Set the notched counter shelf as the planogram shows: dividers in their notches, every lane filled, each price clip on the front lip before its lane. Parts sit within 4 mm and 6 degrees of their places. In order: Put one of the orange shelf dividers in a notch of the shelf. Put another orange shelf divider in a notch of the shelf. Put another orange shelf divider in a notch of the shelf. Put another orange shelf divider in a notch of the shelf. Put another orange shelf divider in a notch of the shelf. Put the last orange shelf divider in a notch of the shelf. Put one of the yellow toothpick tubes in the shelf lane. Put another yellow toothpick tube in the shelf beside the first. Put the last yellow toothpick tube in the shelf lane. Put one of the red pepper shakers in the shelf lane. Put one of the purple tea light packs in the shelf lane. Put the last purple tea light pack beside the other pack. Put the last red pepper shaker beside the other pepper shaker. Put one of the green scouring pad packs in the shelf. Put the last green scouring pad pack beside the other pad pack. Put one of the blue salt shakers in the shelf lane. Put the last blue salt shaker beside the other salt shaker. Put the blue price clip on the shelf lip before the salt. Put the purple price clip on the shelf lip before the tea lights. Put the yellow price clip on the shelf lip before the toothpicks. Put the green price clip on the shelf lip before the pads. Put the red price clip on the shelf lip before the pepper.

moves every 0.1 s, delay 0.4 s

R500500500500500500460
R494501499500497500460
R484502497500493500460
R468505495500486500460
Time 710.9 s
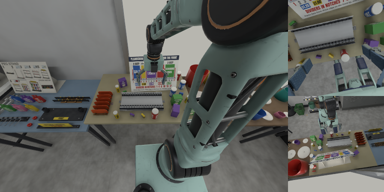C551 R509606360499600500600501508138e528500282

R454510493500479500460
R446516491500476500460
R443520490500475500460
R443523491500474500460
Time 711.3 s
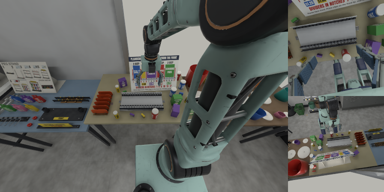C551 R504607359499600500599501515108e528500282

R444525491500474500460
R445526491500475501500
R444527490500475501500
R444527491500475501500
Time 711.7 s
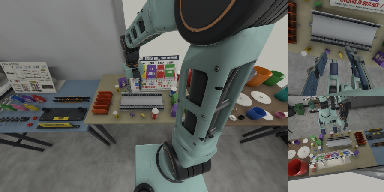C551 R480614355500600500587500550050e523502288

R444527491501475501500
R444527491501475501500
R444526491500474501500
R444525491500475500500
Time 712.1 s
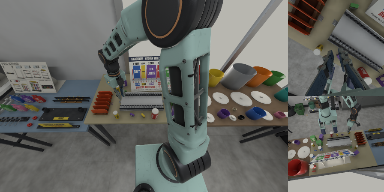C551 R456626350500600499561500579017e513508299

R446522492501476501500
R453517492501479501500
R467511495501485501500
R482505498501491501500
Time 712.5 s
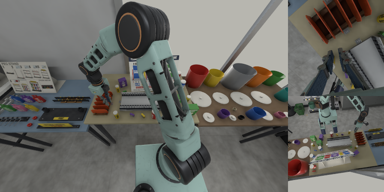C551 R432637345501600499527501596017e499518310

R493501500
R499500500
hold
hold
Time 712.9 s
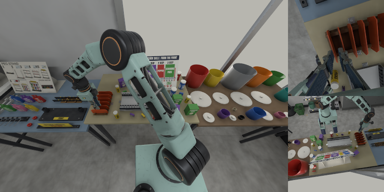C551 R414644342501600500499500600017e486530314

hold
R499506497
R498513493500501500500
R499520494
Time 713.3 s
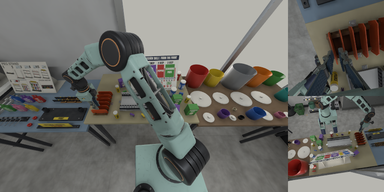C551 R413644342500600500498500600017e485531314

R499523498
R500520500
R500513500500500500483
R501506500
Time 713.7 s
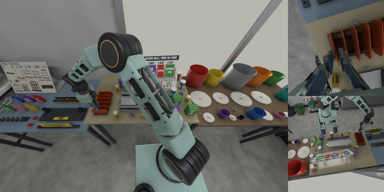C551 R412649340500600500499500600017e483532314

R500502500
hold
hold
hold
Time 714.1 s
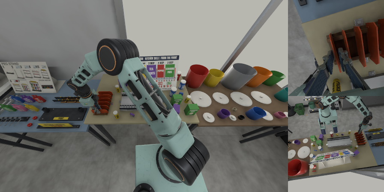C551 R412655340500600500499500600015e481535315

R500498500
R500490500
R500480500
R500471501
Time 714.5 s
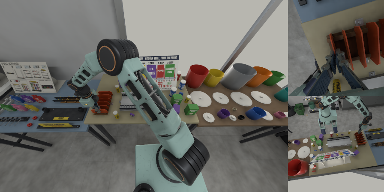C551 R412656340500600500499500600002e481536316

R505465501500502500500
R529466506499511500500
R554471513499520500500
R563480515499523500500
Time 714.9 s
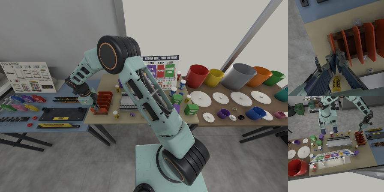C551 R412650340500600500499500600002e482533315

R561488514499523499500
R559493514500522499500
R559496514500522499500
R559498514499522499500
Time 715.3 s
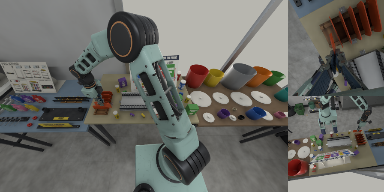C551 R427636344499600501518500598002e493522311

R558500514499522499500
R559502514500522499500
R558503514500521500500
R558503513500521500500
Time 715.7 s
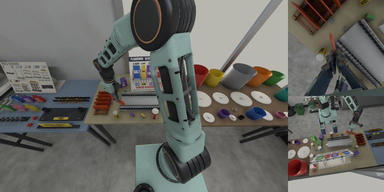C551 R453633351499600500550500586002e507512305

R558504513500521499500
R558505513500522499500
R558506514500522499500
R558507514500522499500
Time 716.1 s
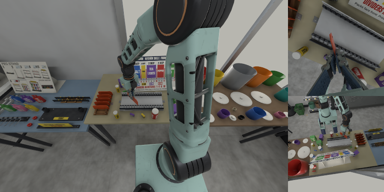C551 R479634357499600500576501566002e517508302

R557508514500521500500
R555508514500520500500
R552509513500519499500
R539509509501515499500
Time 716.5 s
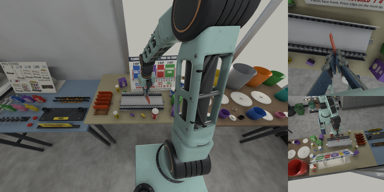C551 R508637365500600500594500533002e526507303

R525507506501510499500
R512503502
R503501501500501499500
hold
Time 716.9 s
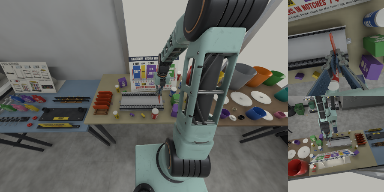C551 R527640370499600499600501508002e531509306

hold
R500507501501500500500
R501514501501501501500
R501517502
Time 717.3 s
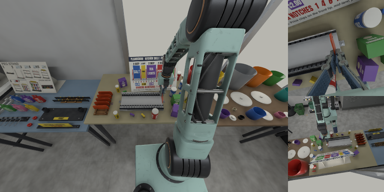C551 R532642371500600500600500502002e533510308

R500516503
R499515502
R500514502
R500513502
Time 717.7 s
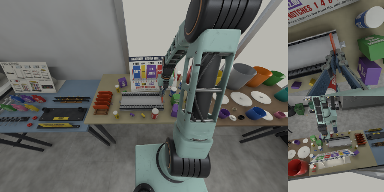C551 R532646372500600501600500501002e533511310

R500511501501500500500
R500506501
hold
hold
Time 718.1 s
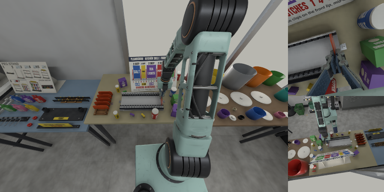C551 R532653372500600500600500501002e533515316

R500501501501500500510
hold
hold
hold
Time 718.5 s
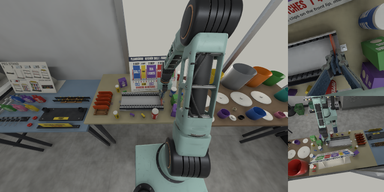C551 R532654372500600500600500501002e533516316

hold
hold
R500490500
R500479500
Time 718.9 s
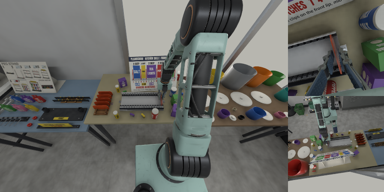C551 R532655372500600501600500501016e533516316

R500473500
R496472499500499500500
R478477496500492500500
R458483493499484500500
R445490491499480500500
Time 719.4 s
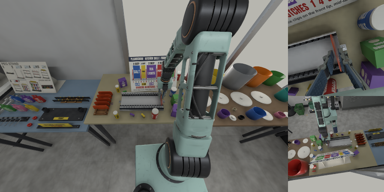C551 R532650372500600501600500501016e533513313

R442496490500478500500
R440499489500477500500
R440500489499477500500
R441502490499478500500
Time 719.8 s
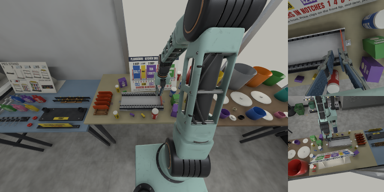C551 R523640370499600501599500513016e530509306

R441503490500478500500
R439503490500478500500
R441503490500478501500
R441504490500478501500
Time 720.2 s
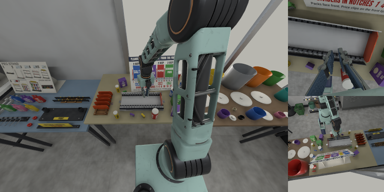C551 R497639365500600501589500546016e523509305

R440504490500478500500
R440504490500477500500
R441505490500477501500
R441505490500478501500e475520513
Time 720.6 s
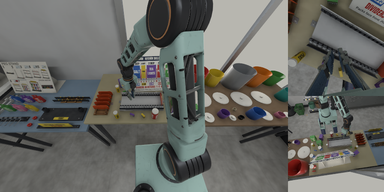C551 R471640360500600500569500573016e513512308

R441505490500478500500
R443505490500479500500
R446505490500480501500
R459504493500485501500
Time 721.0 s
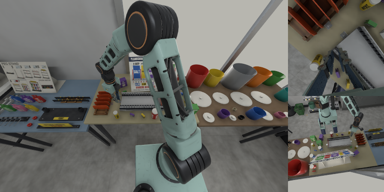C551 R445642355500600500540500592016e502519313

R473503496501490501500
R487501498501495501500
R496500498
R500500500
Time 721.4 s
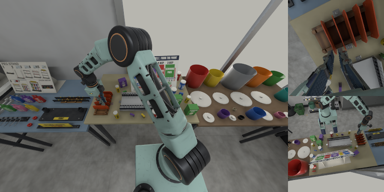C551 R418645349501600499506501600016e486533317

hold
R500502501
R500512501
R499522501
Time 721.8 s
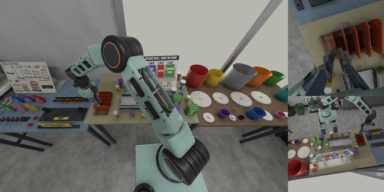C551 R413645348500600500499500600016e484534317

R499525501
R499521501500499500484
R500512500
hold
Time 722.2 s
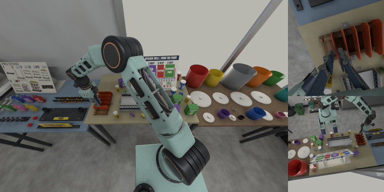C551 R412647349500600500499500600016e483535318

hold
hold
hold
R500498500
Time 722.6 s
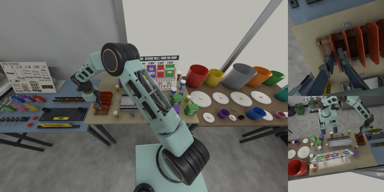C551 R412656349500600500498500600009e481539319

R500489500
R502479501500501500500
R508471502500504500500
R517468503500508500500
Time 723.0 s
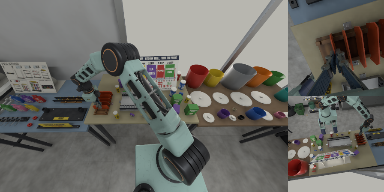C551 R412656349500600500498500600002e481539319

R535472507500515500500
R551481510500522500500
R558490511499526500500
R560495511499527499500
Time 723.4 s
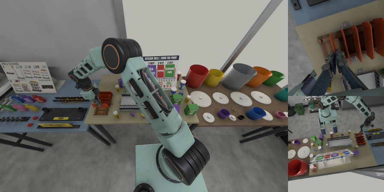C551 R415646349500600500503500600002e486532317

R561498512499527499500
R560500512500527500500
R561502511500527500500
R560503511499527499500
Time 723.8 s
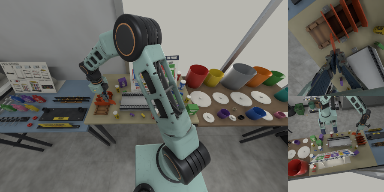C551 R433639353499600501531500595002e497522313

R561503512499527499500
R560503512500527499500
R561503511500527499500
R560504511500527499500
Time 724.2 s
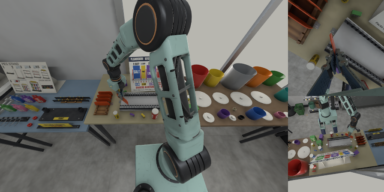C551 R463639360499600500570500571002e511513309

R557504511500526500500
R554503510500524500500
R542501508500518499500
R529501505500513499500
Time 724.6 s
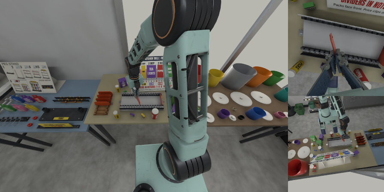C551 R486640365500600500591500541002e518511308

R514501502
R504500501
R500500500500500499500
R499500500
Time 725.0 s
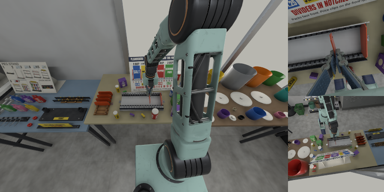C551 R509641370499600500600501507002e525510308

hold
R500501500
R500508501
R500515502501500501500
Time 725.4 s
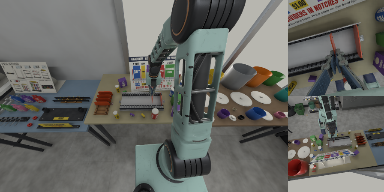C551 R512642370500600500600500502002e525510308

R500518504
R500516503
R500515502
R500514502
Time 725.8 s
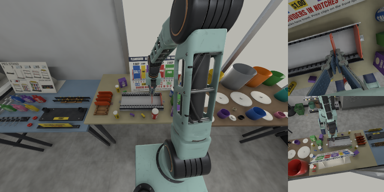C551 R512643371500600500600500502002e525511309

R500513502
R500510502
R500505502
hold
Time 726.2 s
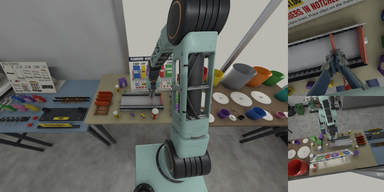C551 R512650372500600500600500502002e525514314

hold
R500501501501500500510
hold
hold
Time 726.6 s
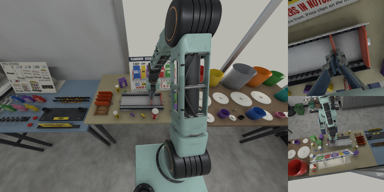C551 R512654372500600500600500502002e524516317

hold
hold
hold
hold
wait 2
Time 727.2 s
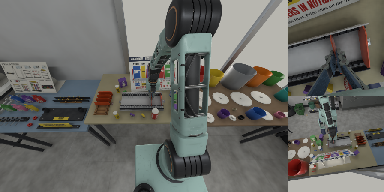C551 R512655372500600501600500502015e524516317

hold
R499489500
R500478500
R500472500
R496472500499499500500
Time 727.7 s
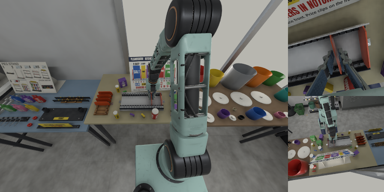C551 R512655372500600501600500502016e524516317

R474477497499489500500
R450484494500478500500
R438492493500472499500
R437498492500472499500
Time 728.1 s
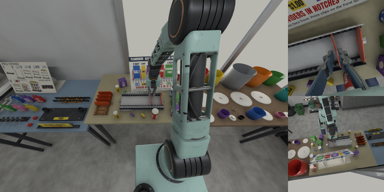C551 R512645372500600501600500502016e525513312

R438501492499472500500
R437502492499471500500
R438504493500472500500
R438505493500473501500
